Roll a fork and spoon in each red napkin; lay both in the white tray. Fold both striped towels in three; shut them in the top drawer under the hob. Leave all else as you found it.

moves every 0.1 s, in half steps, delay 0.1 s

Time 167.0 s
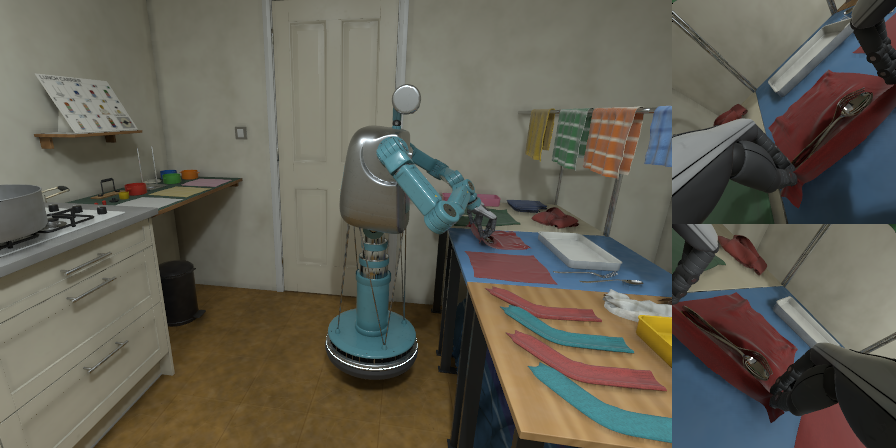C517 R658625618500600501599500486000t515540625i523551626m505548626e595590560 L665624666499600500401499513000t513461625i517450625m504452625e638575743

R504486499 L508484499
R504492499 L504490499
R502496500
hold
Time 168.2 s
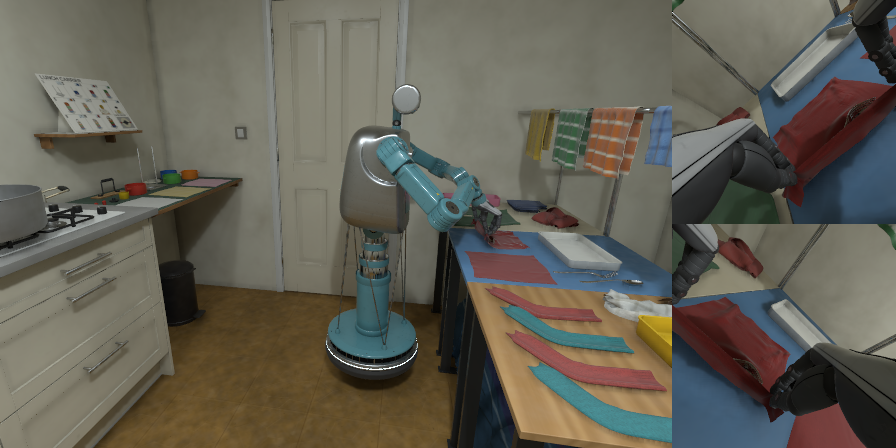C517 R663621617500600500599500486000t515540625i523551626m505548626e598588561 L670621665499600500401499512000t513461625i517450625m504452625e640573742

R525502493 L526506495
R525506493 L526510495
R524508496 L524512496
R522510496 L522514498
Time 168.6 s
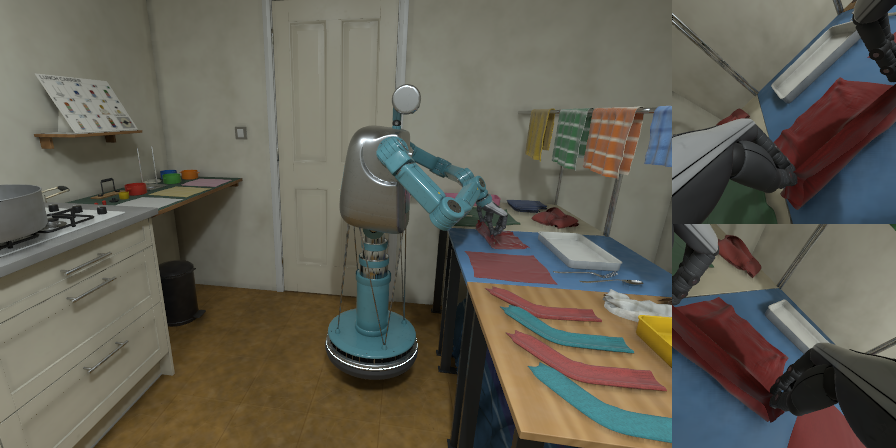C517 R668622616500600500599500486000t515540625i523551626m505548626e599587562 L676622664499600500401499512000t513461625i517450625m504452625e641572740

R518510497 L518512499
R514508497 L512510498
L506506499
R502502498
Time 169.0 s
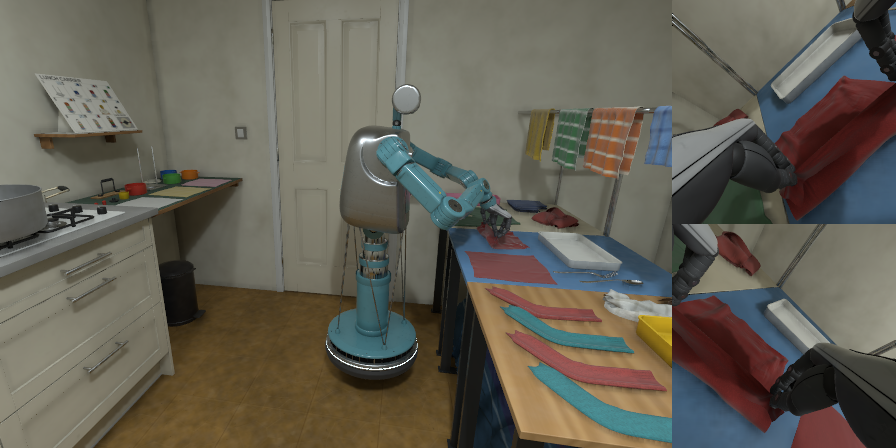C517 R672624615500600500599500486000t515540625i523551626m505548626e601587563 L680625664499600500401499512000t513461625i517450625m504452625e641572739

hold
hold
R500500500
R502502500 L502502500
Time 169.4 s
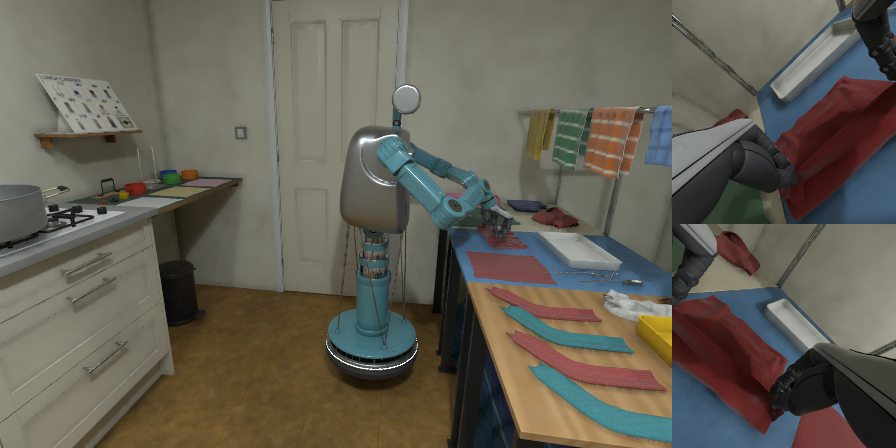C517 R672624615500600501599500486000t515540625i523551626m505548626e601587563 L680625663499600500401499512000t513461625i517450625m504452625e641572739

R506504499 L506504499
R509506496 L510506498
R513508496 L512508498
R515512495 L514510497
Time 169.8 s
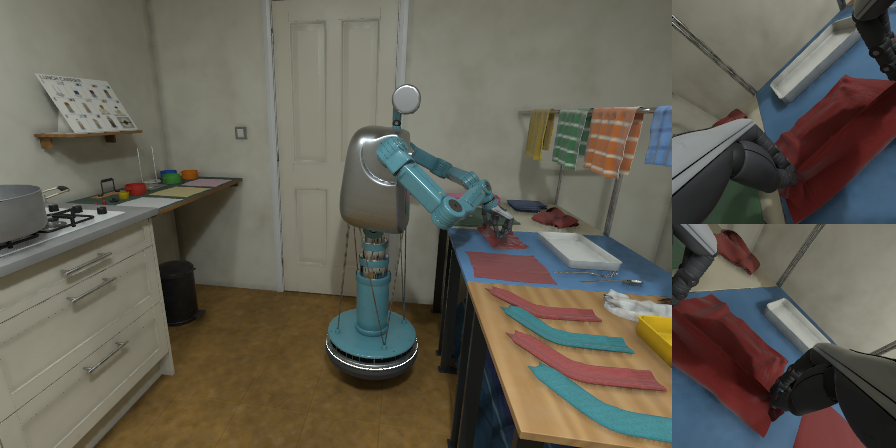C517 R674625615500600500599500486000t515540625i523551626m505548626e601587564 L681626663499600500401499513000t513461625i517450625m504452625e641573738

R516512497 L516512499
R514514497 L514514499
R514514497 L514514499
R513516496 L512514498
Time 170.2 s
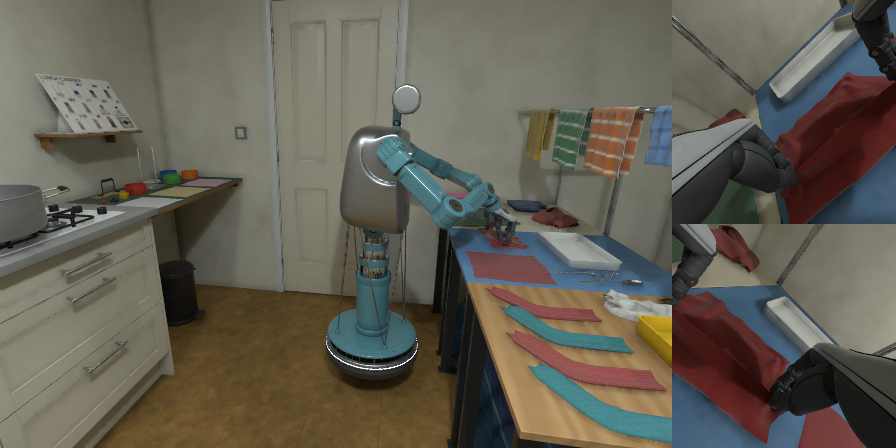C517 R677628614500600501599500486000t515540625i523551626m505548626e602587565 L684629663499600500401499512000t513461625i517450625m504452625e641573737

R511518496 L512516498
R509516496 L510514498
R508512499e504496501 L508512501
R504508499m500493496 L504508501
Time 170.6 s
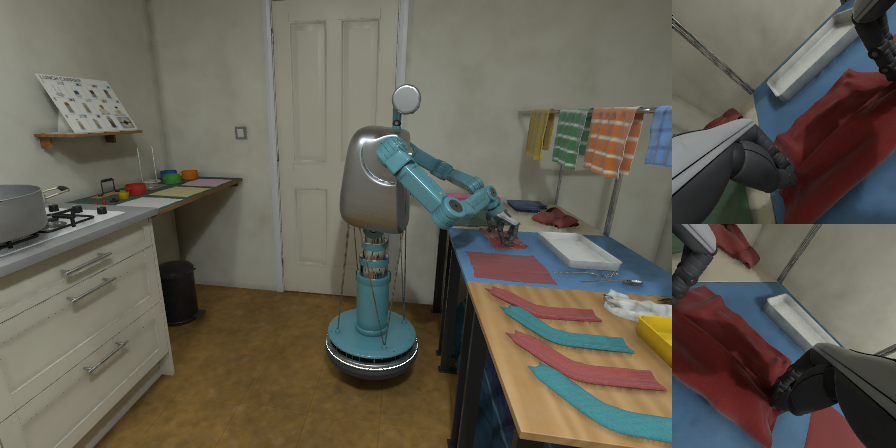C517 R679631614500600501599500486000t515540625i523551626m505548626e602588566 L686632662499600500401499513000t513461625i517450625m504452625e641574736

hold
hold
hold
hold
R504502497t502519492i497489495m501496497 L504502501t504481493i502513495m500504498
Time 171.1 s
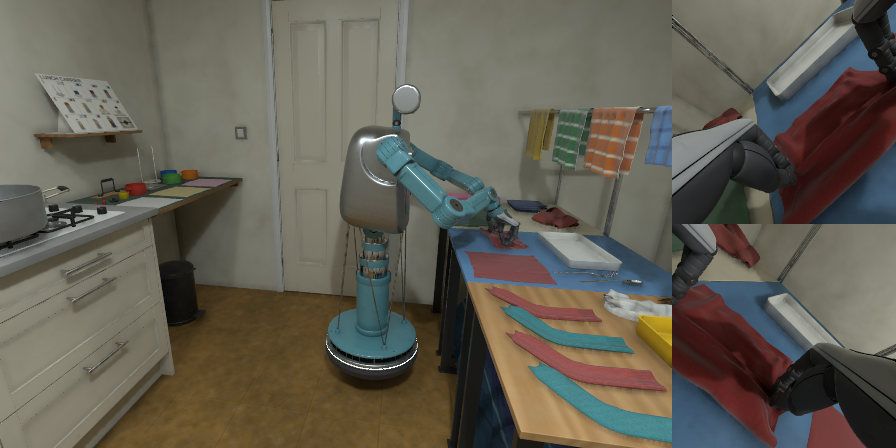C517 R680632614500600501599500486000t515540625i523551626m504547625e602587566 L687632662499600500401499513000t513461625i517450625m504452625e641575735

R506502497t501508496i498498498m500504499 L506502501t503492496i503504498m500496499
R508502499t500495499i499508500m500513501 L506502499t502504499i502492500m500488500
R508502499t500490500i499514501m500513500 L506502499t501508499i502486500m500485500
R506504499t500487500i499511499m501514500 L508502499t501509500i502483501
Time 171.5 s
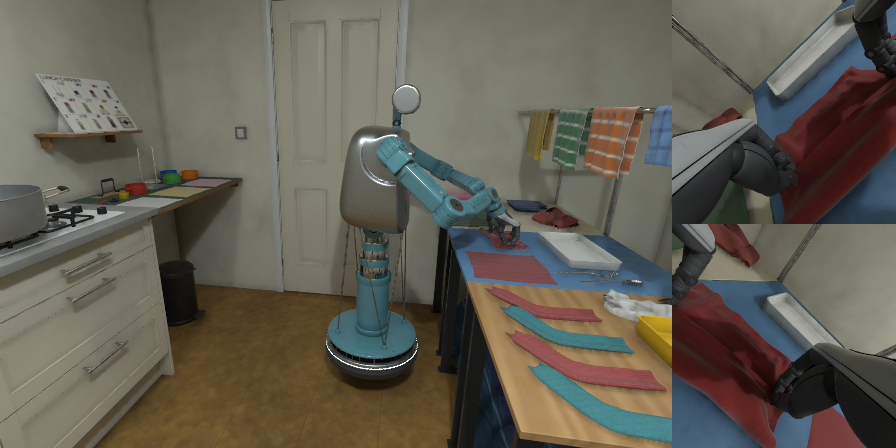C517 R681632613500600500599500486000t515540624i522555626m504554625e603587566 L688633662499600500401499512001t514462624i520448626m504446625e641575735

R504504501t500492500i500506499m500507500 L506502497i501489499
R502502502t500497500i500500499m500503500 L504502497t500503500i501497500
hold
L500500500
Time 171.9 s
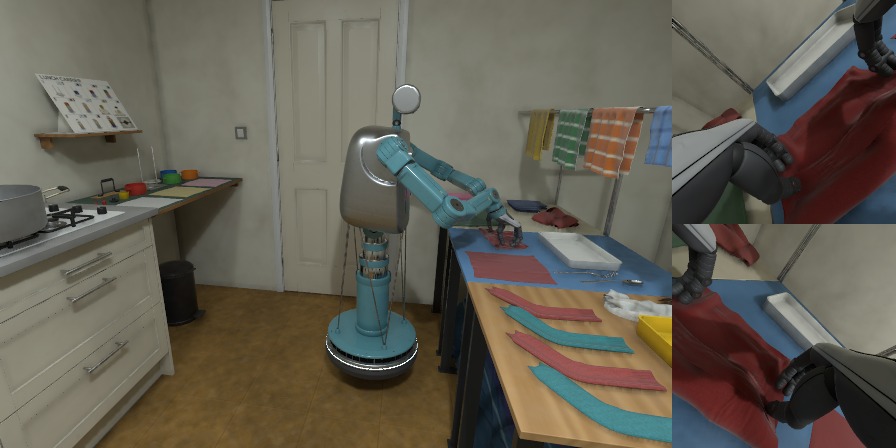C517 R682633613500600500599500486019t515530624i521564625m504564625e603587567 L689633662499600500401499512019t515470624i521435625m504437625e641575734

hold
hold
hold
R504500499 L504500499
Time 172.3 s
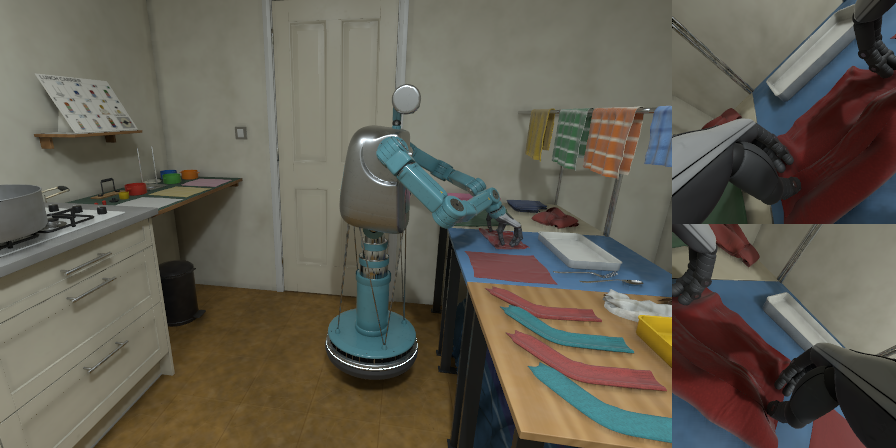C517 R682633613500600500599500486019t515530624i521563625m504564625e603587567 L689633662499600500401499512019t515470624i521436625m504437625e641575734

R510500498 L508500499
R514500497 L514500497
R516500497 L516500497e507492493
R520500496 L520500496
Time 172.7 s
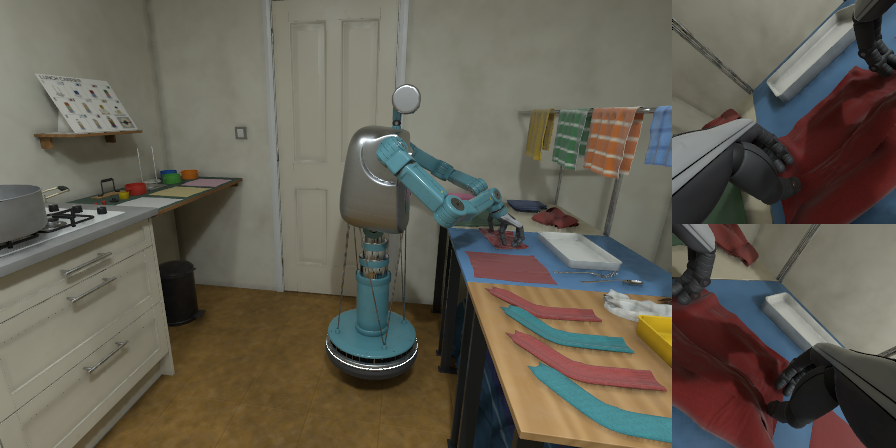C517 R684633613500600500599500486019t515530624i521563625m504564625e604587567 L691633662499600500401499512019t515470624i521436625m504437625e641575733

R522500496 L522500496
R524500496 L522500496
R524500496 L522500496
R522498496 L524498496
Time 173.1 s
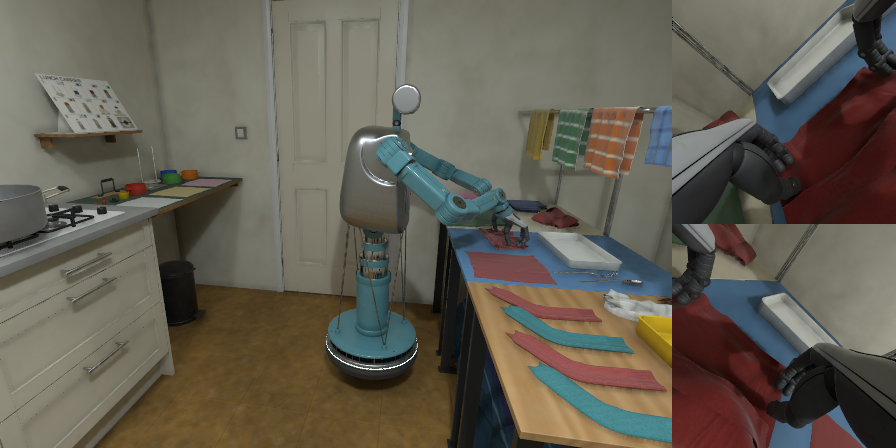C517 R688633612500600500599500486019t515530624i521563625m504564625e606586569 L695633661499600500401499512019t515470624i521436625m504437625e642573731

R522496498 L524496496
R522494498 L522494496
R520492498 L520490496
R516486501 L516486497
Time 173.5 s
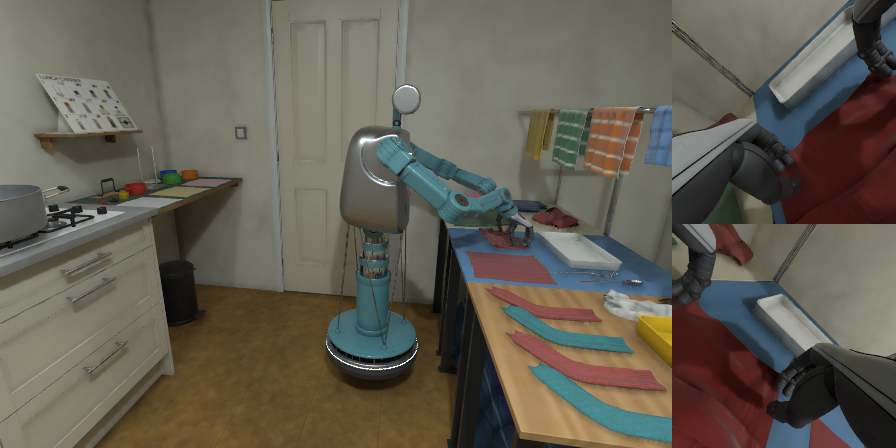C517 R693632611500600500599500486019t515530624i521563625m504564625e609584572 L700632660499600500401499513019t515470624i521436625m504437625e643573728

R513482502 L512482498
R509480502 L508482499
R504484501 L504482499
R502486502 L502486500
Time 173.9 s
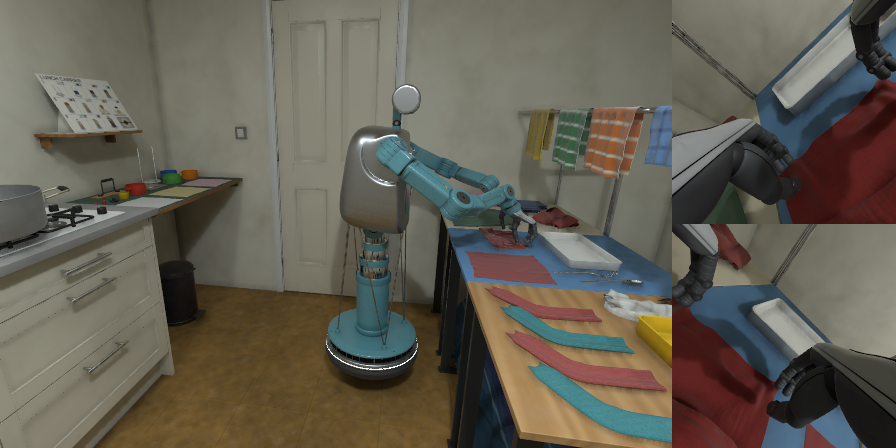C517 R696629612500600500599500486019t515530624i521563625m504564625e611582573 L702629659499600500401499512019t515470624i521436625m504437625e644571727

R502490502 L502490500
hold
R500498500 L500498500
hold
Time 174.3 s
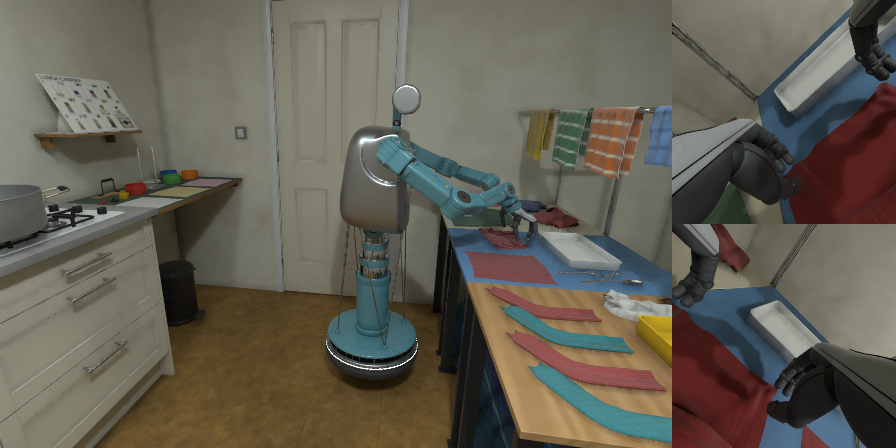C517 R696627612500600500599500486019t515530624i521563625m504564625e611582573 L703627659500600500401499513019t515470624i521436625m504437625e645570728

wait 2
R496498499499500496500 L496498503499500496500
R489494498499500492500 L492496503498500490500
R482494499497500486500 L485494505497502486500
R475494498497500482500 L479494506497502482500e493504528
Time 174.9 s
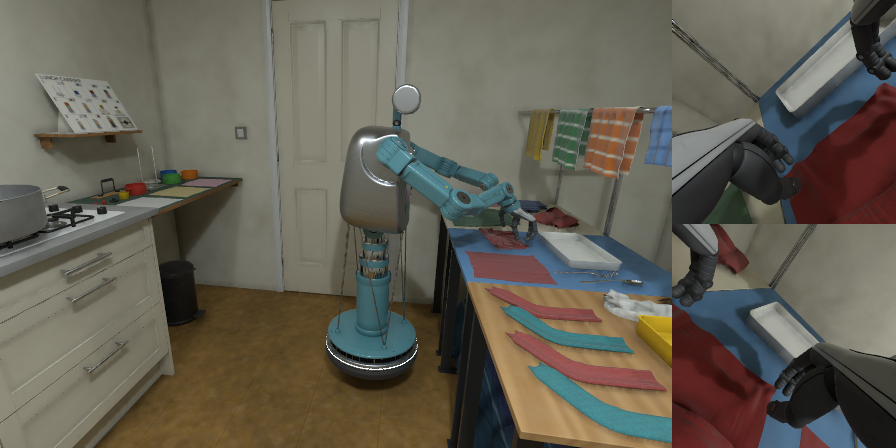C517 R695626612503600500599497486019t515530624i521563625m504564625e610582571 L702626660503600500401503512019t515470624i521436625m504437625e644570729

R471496499497500482500 L475496509498500480500
R469496500497500482500e471514473 L471498507498500480500
R467498500496500480500 L467500508498502480500
R465502500496500480500 L465502508497502482500
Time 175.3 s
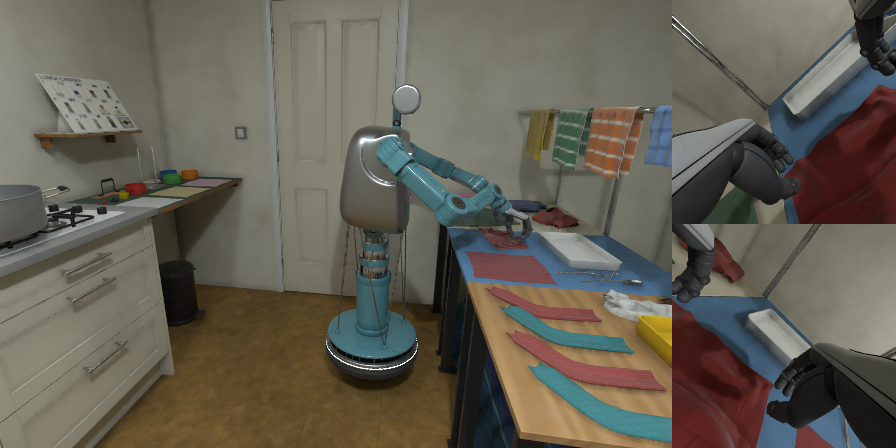C517 R690625611516599498598484486019t515530624i521563625m504564625e604586566 L697625661517599498402517513019t515470624i521436625m504437625e642572735

R462508501499500486500 L463508507497502486500
R462514503501500492500 L461516507499500492500
R470520501499500496500 L466520504
R478518502 L476518504
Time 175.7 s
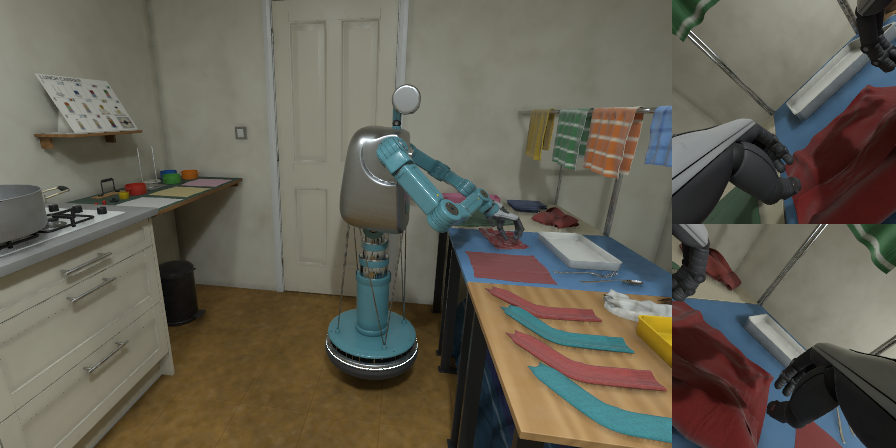C517 R682626612527596497595473486019t515530624i521563625m504564625e596590562 L690627663527596496405527514019t515470624i521436625m504437625e638576740

R488512502 L488510502
hold
hold
hold
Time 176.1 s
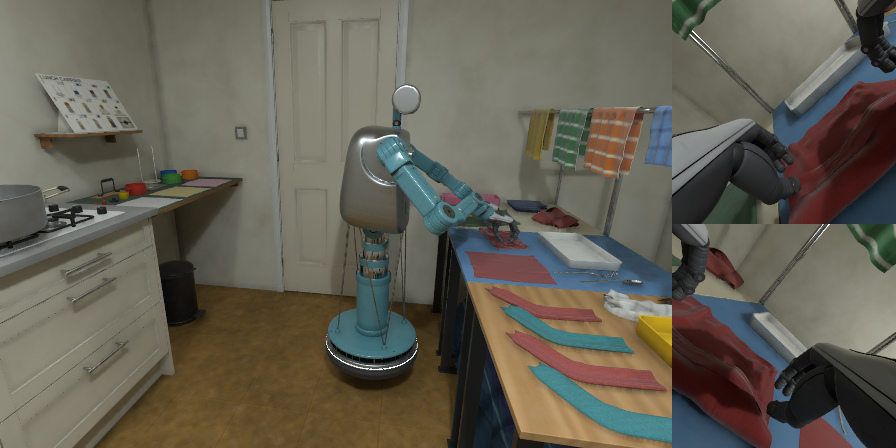C517 R679629612527596496595473486019t515530624i521563625m504564625e594592562 L687629663527596496405527513019t515470624i521436625m504437625e637578740

R500504500 L500504500
R500508500 L500508500
R500512500 L500510500
R500512500 L500510500
R500510500 L498510500
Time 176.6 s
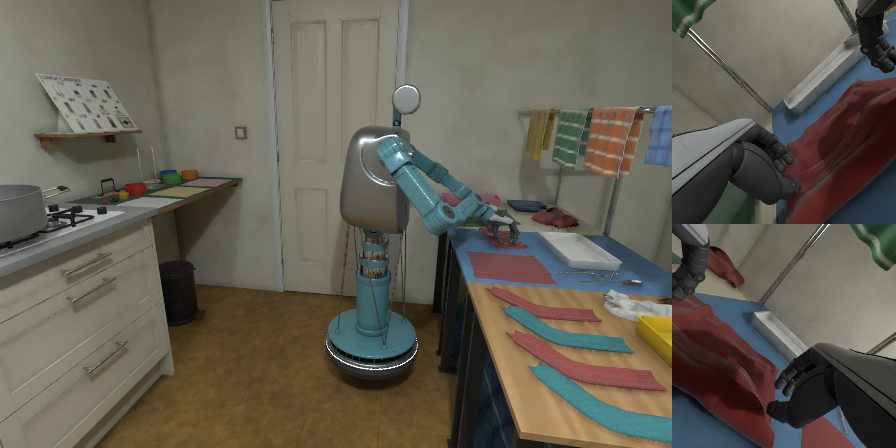C517 R679630612527596496595473486019t515530624i521563625m504564625e594592562 L687631663527596496405527514019t515470624i521436625m504437625e637579740

R500510500 L498510500e502498500
R498510500 L500510500
R498510500 L502508500
R500506500 L500504500
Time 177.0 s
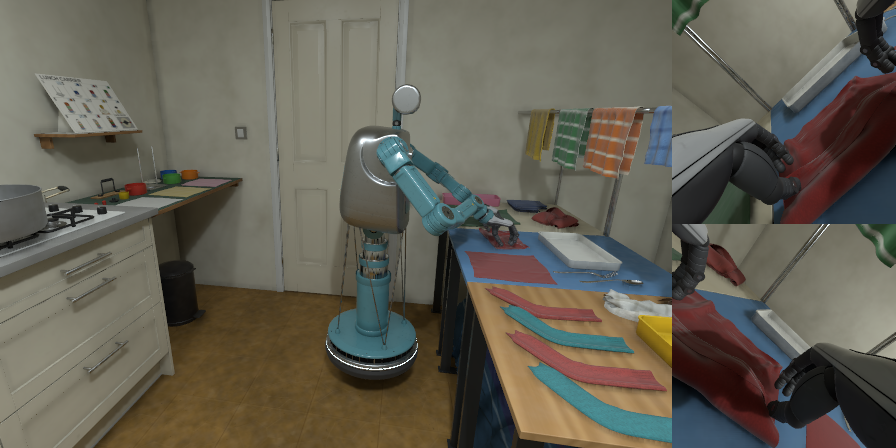C517 R679632612527596496595473486019t515530624i521563625m504564625e593593562 L686633663527596496405527513019t515470624i521436625m504437625e637579740

hold
hold
hold
hold
R506500499 L506502499
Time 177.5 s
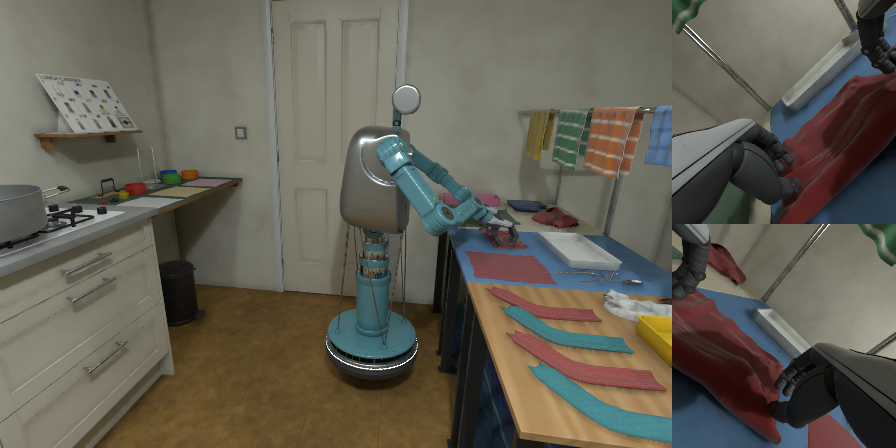C517 R679633612527596496595473486019t515530624i521563625m504564625e593593563 L686633663527596496405527514018t515470624i521436625m504437625e637579740

R511500496 L512502498t500500501
R514500497 L516500497
R514500497e511492502 L516500499
R516500497e513492502 L516502497t501500500
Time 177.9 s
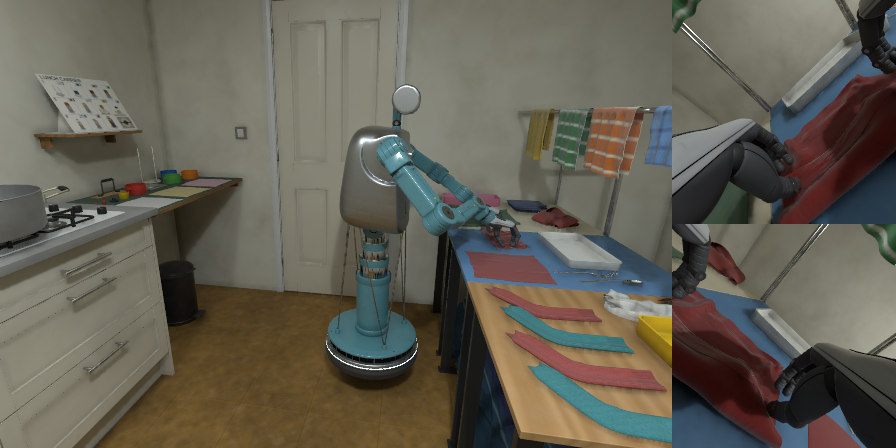C517 R681633612527596496595473486019t515530624i521563625m504564625e594593563 L689633663527596496405527514018t515470625i521436625m504437625e637579739

R516500497 L516502497
R514502499 L516502497
R514500497 L514502499
L510502498
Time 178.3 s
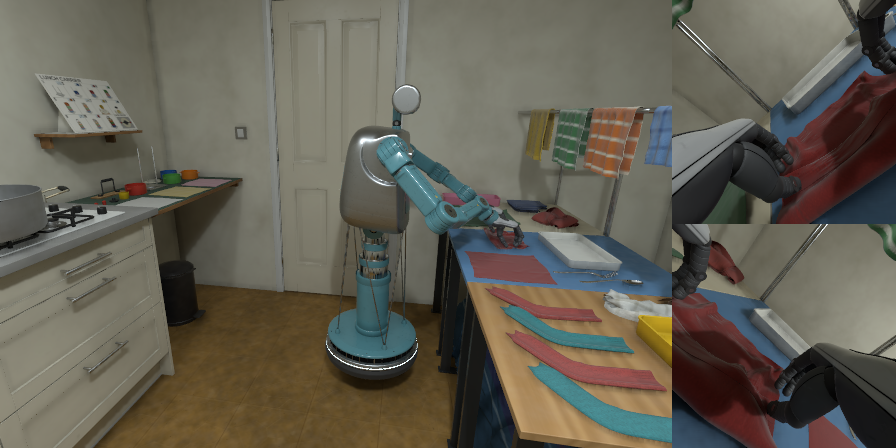C517 R684633611527596496595473486019t515530624i521563625m504564625e596592564 L692633662526596496405527514018t515470625i521436625m504437625e638578738

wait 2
Rt500501500
hold
R502496500t500498500i500502500m500502500 L500496500t499503499i500498500m500498500
R502486500 L502486500
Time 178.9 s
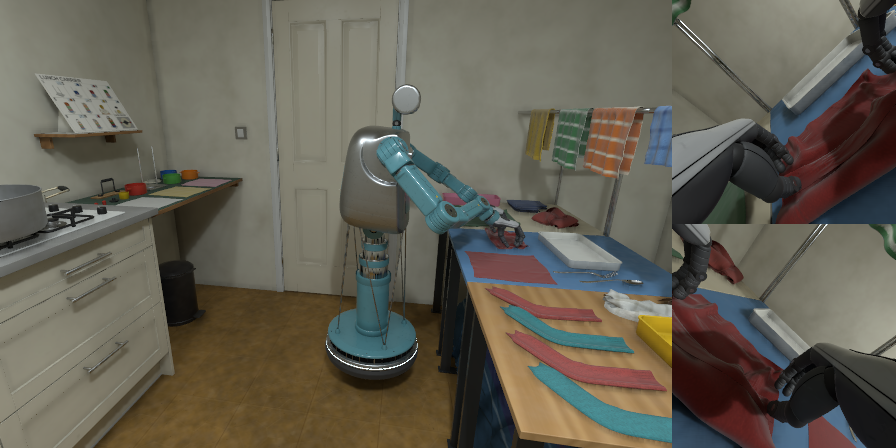C517 R685633611527596496595473486018t515531624i521563625m504564625e596592564 L693633662527596496405527514018t516469625i521436625m504437625e638578737

R507474503500500502500 L508474501
R513470504501502506500 L512468500501500504500t500501500
R519474505502502510500 L518474499502502510500
R523486506503502516500 L524486498503502516500
